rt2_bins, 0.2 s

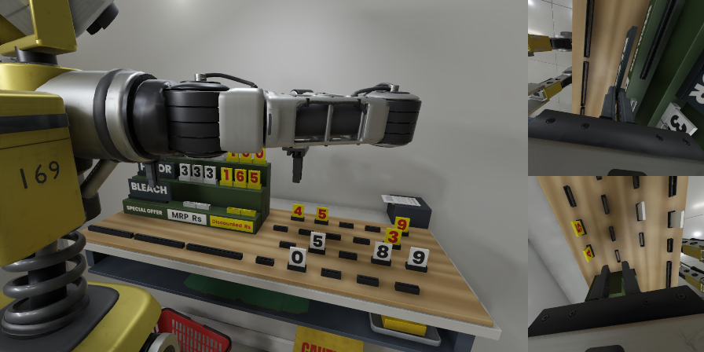R 413 -369 195, 3 0 -100, -98 17 -3, 22. L 402 63 157, 2 -1 -100, 98 -18 2, 5. Base. Camera -298 -344 399, 96 10 -28, 11 -99 2

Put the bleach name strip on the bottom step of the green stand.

0 112 94 121 128 128 128 205 157 149 126 128 127 128 255 128 128 128
